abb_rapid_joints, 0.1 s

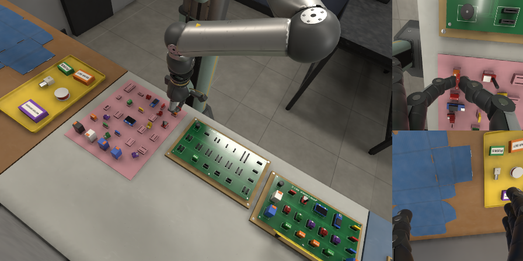R joints -33 137 23 90 -69 38 30, 536 -448 334, 0 0 -100, 0 100 0, 126, tips 0 -75 145, 23 74 147, 0 74 147, -23 74 147. L joints 92 47 -116 128 -70 -8 -10, 356 212 71, -9 -1 -100, 99 5 -9, 0, tips 0 9 144, 23 -85 143, 0 -6 145, -23 -87 142. Torso joints 777. Base. Camera 795 484 728, -51 -21 -84, -56 82 13
T_ROB_R: MoveAbsJ [-33.3,136.9,22.7,89.9,-68.7,37.7,30.4], vmax, fine, tool0;
T_ROB_R: g_MoveTo 126.1;
T_ROB_R: Set_thumb [0.0,-75.3,145.1];
T_ROB_R: Set_index [23.0,73.6,146.7];
T_ROB_R: Set_middle [0.0,73.6,146.7];
T_ROB_R: Set_ring [-23.0,73.6,146.7];
T_ROB_L: MoveAbsJ [92.4,47.5,-116.2,127.5,-69.6,-8.4,-9.9], vmax, fine, tool0;
T_ROB_L: g_MoveTo 0.0;
T_ROB_L: Set_thumb [0.0,8.7,143.6];
T_ROB_L: Set_index [23.0,-84.6,142.8];
T_ROB_L: Set_middle [0.0,-6.5,145.2];
T_ROB_L: Set_ring [-23.0,-86.7,141.5];
Set_torso [777.0];
Set_base [0.0,0.0,0.0];

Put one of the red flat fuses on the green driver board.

T_ROB_R: MoveAbsJ [-33.3,137.0,22.7,89.8,-68.8,37.8,30.3], vmax, fine, tool0;
T_ROB_L: MoveAbsJ [95.1,57.1,-119.6,127.4,-69.3,-8.0,-19.8], vmax, fine, tool0;
T_ROB_L: Set_thumb [0.0,-10.6,132.8];
T_ROB_L: Set_index [23.0,-89.4,139.3];
T_ROB_L: Set_middle [0.0,21.1,127.8];
T_ROB_L: Set_ring [-23.0,-90.0,138.8];
Set_torso [776.0];
Set_base [0.0,-0.2,0.0];
